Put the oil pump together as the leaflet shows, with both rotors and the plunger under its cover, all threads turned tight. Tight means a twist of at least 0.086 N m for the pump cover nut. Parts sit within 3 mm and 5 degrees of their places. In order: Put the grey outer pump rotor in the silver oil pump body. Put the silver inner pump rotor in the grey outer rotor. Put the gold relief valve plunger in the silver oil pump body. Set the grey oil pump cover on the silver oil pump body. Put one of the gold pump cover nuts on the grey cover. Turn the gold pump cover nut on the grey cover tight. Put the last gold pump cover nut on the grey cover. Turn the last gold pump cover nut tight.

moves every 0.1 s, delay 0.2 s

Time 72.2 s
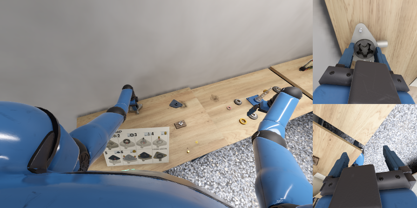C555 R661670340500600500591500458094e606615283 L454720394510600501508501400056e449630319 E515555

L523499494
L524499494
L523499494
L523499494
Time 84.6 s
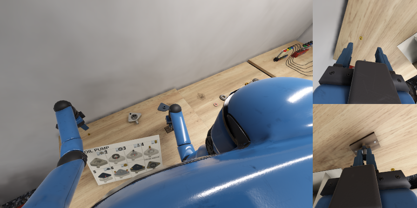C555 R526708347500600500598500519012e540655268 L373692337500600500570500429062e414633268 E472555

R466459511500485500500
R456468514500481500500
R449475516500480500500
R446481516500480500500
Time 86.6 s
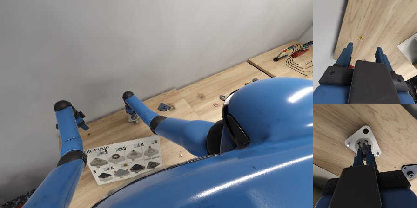C555 R453712370500600500538500593012e503635310 L373692336500600500570500429062e414633268 E472555

R500499500501501500500
R500500500501506500500
R499501500500511500500
R499502500500508500500
R500503500
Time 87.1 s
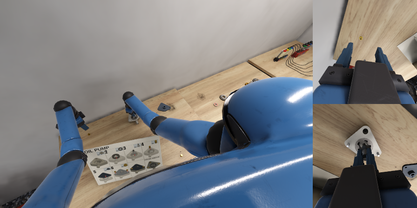C555 R453712370500600501543500590012e503635310 L373692337500600500570500429062e414633268 E472555

R501503500
R500503500
R500504500
R500504500
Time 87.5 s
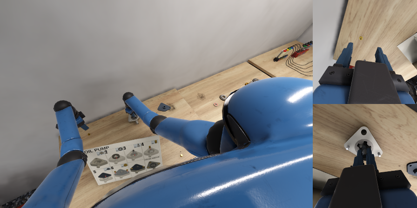C555 R452714370500600501548500588012e503634311 L373692336500600500570500429062e414633268 E472555

R501504500
R501504499
R500504499
R500504500
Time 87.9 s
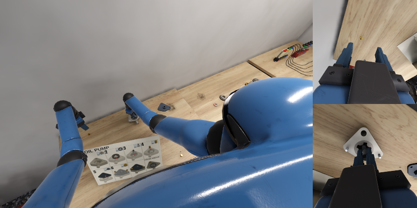C555 R453716370500600500548500588012e502634311 L373692337500600500570500429062e414633268 E472555

hold
hold
hold
R500500500500500500510
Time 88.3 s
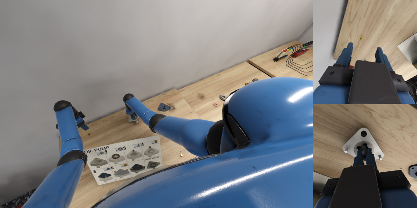C555 R452717370500600501548500588012e502633312 L373692337500600500570500429062e414633268 E472555

hold
hold
hold
R500492500
R500479499
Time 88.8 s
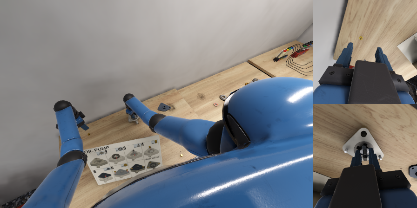C555 R452718370500600500548500588022e502633312 L373692337500600500570500429062e414633268 E472555

R506468500
R515461502
R529462502500500500503
R545468501
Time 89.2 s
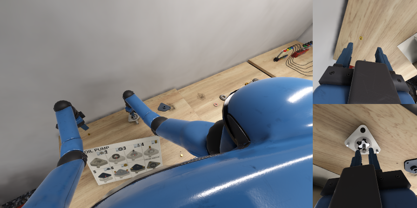C555 R455705371500600501547499588022e506637309 L373692337500600500570500429062e414633268 E472555

R556478496499501499505
R560488489499502499500
R558496480500507501507
R555503472501516502500
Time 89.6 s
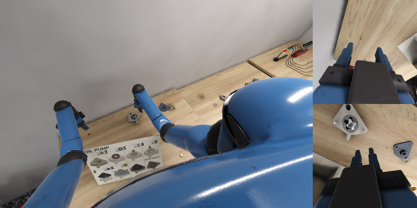C555 R477694369500600501549500587027e519646301 L373692336500600500570500429062e414633268 E472555

R551509465503524503500
R546513460504530503500
R542515457504532503503
R539516456504531503500
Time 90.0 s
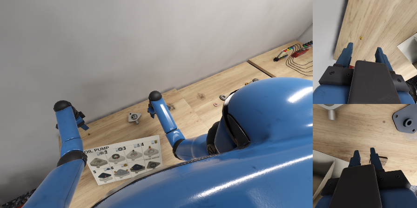C555 R502698352495600507579500561033e534654279 L373692337500600500570500429062e414633268 E472555

R537517454505530502500
R535518453505530502500
R534517452505530501500
R534516451505529500500
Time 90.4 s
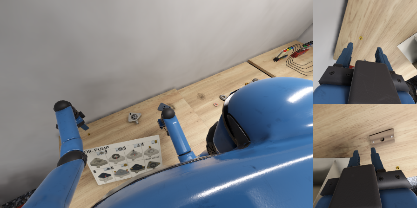C555 R516705334496599515597500525032e546653250 L373692337500600500570500429062e414633268 E472555

R533515450505529500500
R533514450506531499500
R533512451506532499500
R531511453505532498500
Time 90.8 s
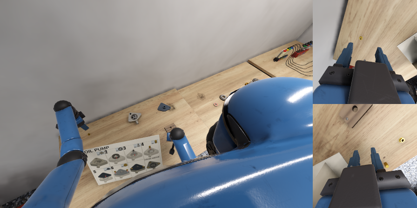C555 R531712312505597523598500479032e557643225 L373692337500600500570500429062e414633268 E472555

R526511461504527498500
R518511473503518499500
R510508485502510499500
R504504494
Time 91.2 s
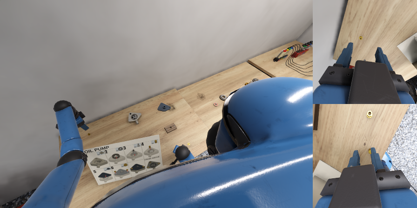C555 R542716295517595525582500443032e570633216 L373692337500600500570500429062e414633268 E472555

hold
hold
hold
hold
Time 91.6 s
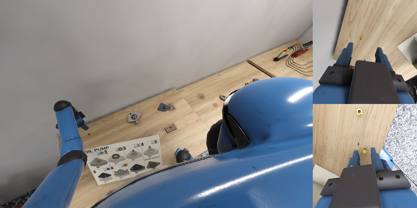C555 R543717293518595525580500440032e574632216 L373692336500600500570500429062e414633268 E472555

R499506501500502500496
R499513502499503500491
R500516501499503500500
R500514500
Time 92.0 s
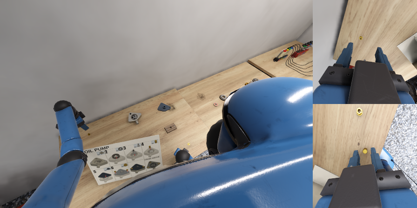C555 R543720294519595524579500439032e573634218 L373692337500600500570500429062e414633268 E472555

R499508500
hold
hold
R501499500500500500477
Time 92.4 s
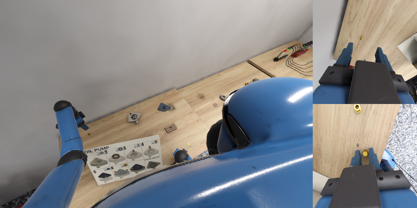C555 R543724294519595524578500437023e572635219 L373692337500600500570500429062e414633268 E472555

hold
R500500500
hold
hold
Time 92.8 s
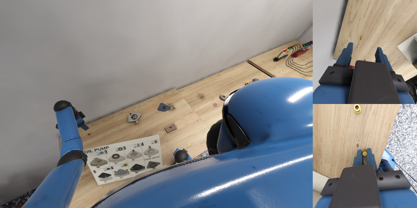C555 R543724294519595524578500437013e572635219 L373692337500600500570500429062e414633268 E472555

hold
hold
hold
R500500499
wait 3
R500498500
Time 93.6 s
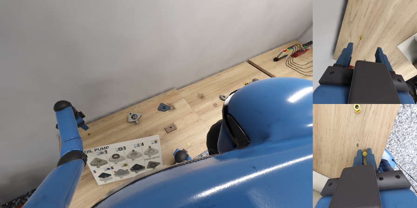C555 R543724294519595524578500437013e572635219 L373692337500600500570500429062e414633268 E472555

R500493500
R499479502
R496464506
R491453512
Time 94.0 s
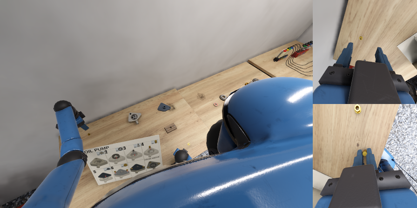C555 R543720294519595524578500438013e573634218 L373692337500600500570500429062e414633268 E472555

R485447520
R478449527
R473453531
R468457534502500500500
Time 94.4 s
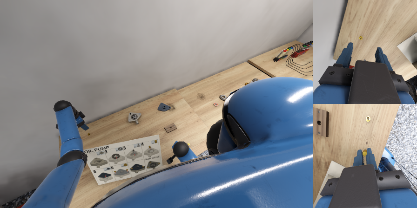C555 R536698302519595524578500437013e571638223 L373692337500600500570501429062e414633268 E472555

R464461536504500501500
R460466537508500504500
R456471538511500506500
R453475537510500507500
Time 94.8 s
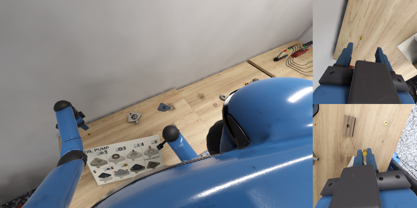C555 R521681317517594530578506438013e562649242 L373692336500600500570500429062e414633267 E472555

R450479536508500507500
R449485535506499505500
R447490535503498504500
R447495534500496502500
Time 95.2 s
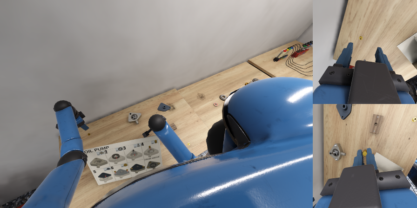C555 R499672334508590542577521439013e546655261 L373692337500600500570501429062e414633268 E472555

R447499533499493499500
R448505532497490496500
R450510531494488494500
R453515531490486491500
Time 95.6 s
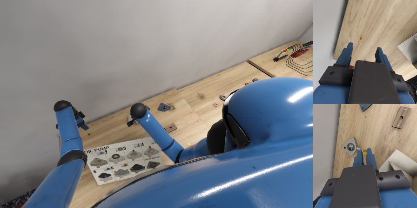C555 R475671349506591541583518447013e526653278 L373692336500600500570500429062e414633268 E472555

R456519531488485490500
R459526532492485493500
R462533534497484497500
R468542531500483500500
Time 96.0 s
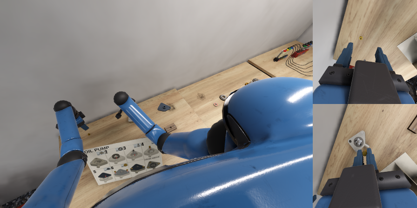C555 R455680363511595529593500464013e507644295 L373692336500600500570500429062e414633268 E472555

R475549527500483501500
R485553520500486501500
R492553513501490501500
R497544506501494501500
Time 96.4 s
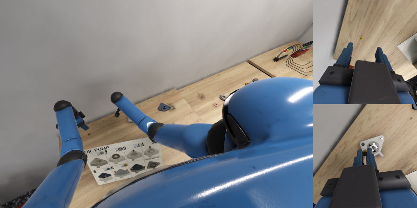C555 R443700375505595530599499487013e499636304 L373692337500600500570500429062e414633268 E472555

R500531501
R502517499
R502506499
hold
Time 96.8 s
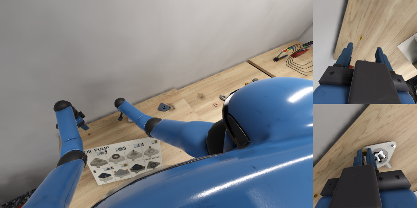C555 R442714377503595531600500492013e497633307 L373692336500600500570500429062e414633267 E472555

hold
hold
hold
R501501499
R501502499
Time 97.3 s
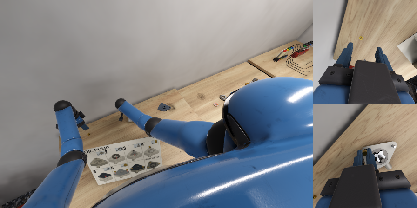C555 R443714377503595531600500492013e497633307 L373692337500600500570500429062e414633268 E472555

R501503500
R501504500
R500504500
R500504500
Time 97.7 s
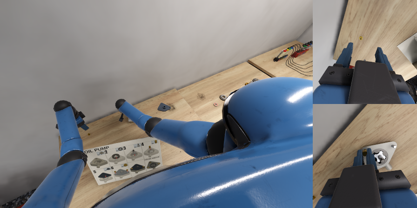C555 R443716377503595531600500492013e497633307 L373692337500600500570500429062e414633268 E472555

R500504500
R500505500
R500506500
R500505500
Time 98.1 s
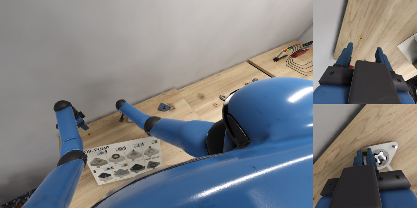C555 R443718377503595531600500492013e495632309 L373692337500600500570501429062e414633268 E472555

R500505500
hold
hold
R500500500500500500510
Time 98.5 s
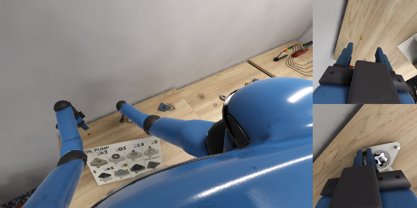C555 R443720377503595531600500492013e495631309 L373692336500600500570500429062e414633268 E472555

R500500500499500500509
hold
hold
hold
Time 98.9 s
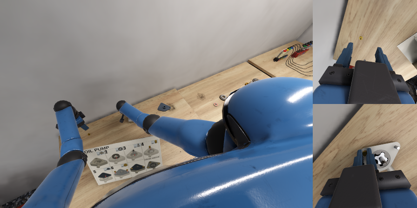C555 R443720377503595530600500492013e494630310 L373692337500600500570500429062e414633268 E472555

hold
R501499499
R501492499
R500484500
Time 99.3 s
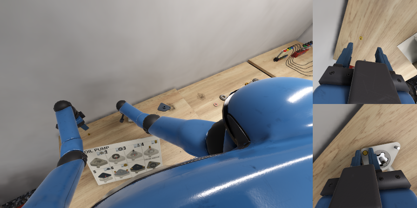C555 R443720377503595530600500492022e495630309 L373692337500600500570500429062e414633268 E472555

R500478501
R502476500500500500507
R510478502499500500500
R521483505497501500514
